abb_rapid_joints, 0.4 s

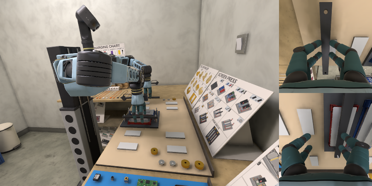R joints 95 40 -108 128 81 -76 -3, 349 -98 79, 4 0 -100, -1 100 0, 74, tips 19 -44 130, 19 46 131, -19 45 130, -19 -46 131. L joints 85 80 -102 133 -103 78 -36, 344 279 64, 0 0 -100, -1 -100 0, 17, tips 19 17 131, 19 -17 131, -19 -16 131, -19 17 131. Torso joints 659. Base. Camera 494 -720 410, -21 93 -29, 98 19 -9
T_ROB_R: MoveAbsJ [94.9,40.3,-108.1,127.5,81.4,-75.6,-2.7], vmax, fine, tool0;
T_ROB_R: g_MoveTo 74.1;
T_ROB_R: Set_thumb [18.6,-43.9,129.6];
T_ROB_R: Set_index [18.6,46.4,130.9];
T_ROB_R: Set_middle [-18.6,45.2,130.4];
T_ROB_R: Set_ring [-18.6,-46.4,131.0];
T_ROB_L: MoveAbsJ [84.6,79.7,-101.8,132.6,-102.8,78.3,-36.0], vmax, fine, tool0;
T_ROB_L: g_MoveTo 17.0;
T_ROB_L: Set_thumb [18.6,16.7,130.6];
T_ROB_L: Set_index [18.6,-16.6,131.1];
T_ROB_L: Set_middle [-18.6,-16.5,131.0];
T_ROB_L: Set_ring [-18.6,16.9,130.7];
Set_torso [658.7];
Set_base [0.0,0.0,0.0];

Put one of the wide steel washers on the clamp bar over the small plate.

T_ROB_R: MoveAbsJ [97.8,57.0,-112.3,126.4,77.1,-72.3,-19.2], vmax, fine, tool0;
T_ROB_R: g_MoveTo 36.3;
T_ROB_R: Set_thumb [18.5,-24.4,109.8];
T_ROB_R: Set_index [18.6,26.5,110.6];
T_ROB_R: Set_middle [-18.6,26.0,110.3];
T_ROB_R: Set_ring [-18.6,-26.3,111.1];
T_ROB_L: MoveAbsJ [82.3,59.7,-96.7,132.4,-102.1,82.9,-16.6], vmax, fine, tool0;
T_ROB_L: g_MoveTo 2.2;
T_ROB_L: Set_thumb [18.6,8.7,127.9];
T_ROB_L: Set_index [18.6,-3.7,126.7];
T_ROB_L: Set_middle [-18.6,-4.9,126.7];
T_ROB_L: Set_ring [-18.6,5.2,126.4];
Set_torso [661.4];
Set_base [0.0,0.1,0.0];
